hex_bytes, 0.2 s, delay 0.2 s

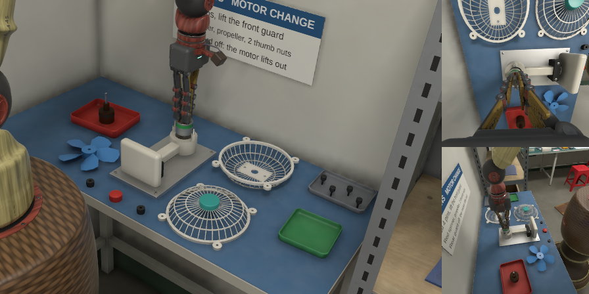R -27 647 1147, -1 100 -1, -55 -2 -84, 14. Base. Camera 1565, 5 54 84, 100 -9 0

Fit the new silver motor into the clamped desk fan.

7F57F68C1800800800FFF800800800
